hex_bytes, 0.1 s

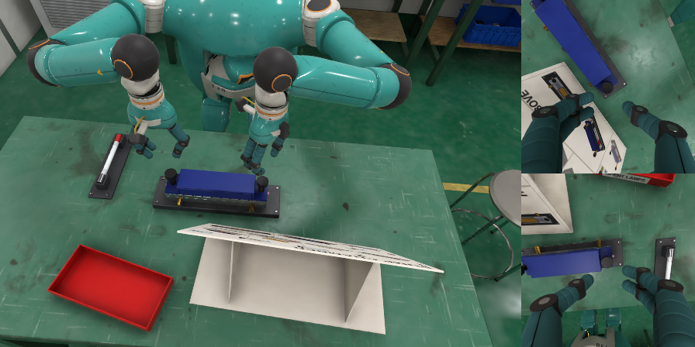R -181 572 468, 0 100 1, -99 0 12, 40, tips 0 -29 146, 12 28 147, -12 28 147. L 44 574 456, 1 100 1, 66 -1 75, 39, tips 0 29 145, 12 -28 146, -12 -28 146. Base. Camera 757, 5 81 59, 100 -6 0

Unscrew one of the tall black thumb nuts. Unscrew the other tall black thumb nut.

8008008677F780C801AE6800800800800800800800800800805801866800800800AEE800800800800800800800800800800800800
